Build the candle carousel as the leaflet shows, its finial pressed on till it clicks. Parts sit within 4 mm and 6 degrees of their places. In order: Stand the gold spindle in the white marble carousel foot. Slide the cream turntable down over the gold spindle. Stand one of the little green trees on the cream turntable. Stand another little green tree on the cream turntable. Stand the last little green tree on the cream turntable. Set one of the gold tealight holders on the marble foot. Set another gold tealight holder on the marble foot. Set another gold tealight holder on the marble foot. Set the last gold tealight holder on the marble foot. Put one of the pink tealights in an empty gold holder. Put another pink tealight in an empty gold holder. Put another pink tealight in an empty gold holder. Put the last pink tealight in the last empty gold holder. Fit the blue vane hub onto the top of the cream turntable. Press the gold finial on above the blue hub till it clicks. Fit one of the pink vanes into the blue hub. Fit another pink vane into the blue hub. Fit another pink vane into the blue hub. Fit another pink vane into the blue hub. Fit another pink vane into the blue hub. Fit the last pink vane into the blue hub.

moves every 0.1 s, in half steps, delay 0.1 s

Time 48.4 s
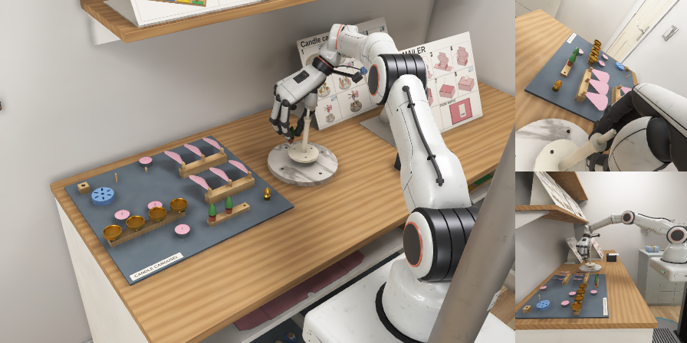C537 R533696564496600499410496458012t522549676i534581678m509583678r486560580l469560572e573611482

hold
R502498496
hold
hold
hold
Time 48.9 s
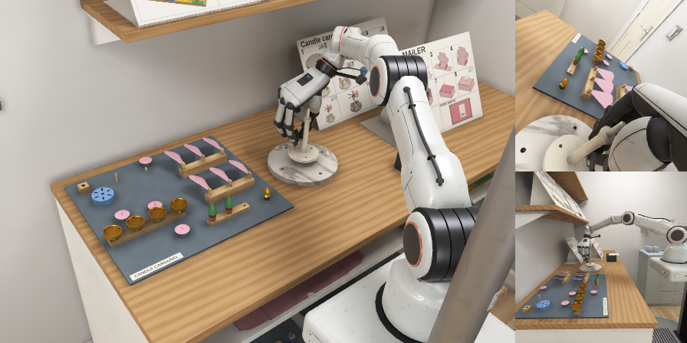C537 R534697563496600499410496457012t522549676i534581678m509583678r486560580l469560572e574612483

hold
R498498496
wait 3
R502502496498500502500
R502508496
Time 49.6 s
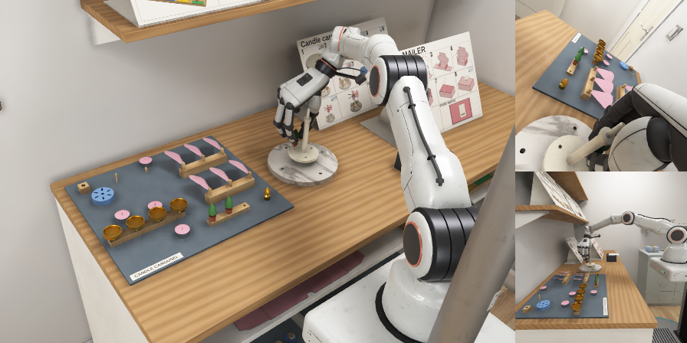C537 R534697563496600499410496457012t522549676i534581678m509583678r486560580l469560572e574612483

R502510496
R500506496
R500504498
R500504498
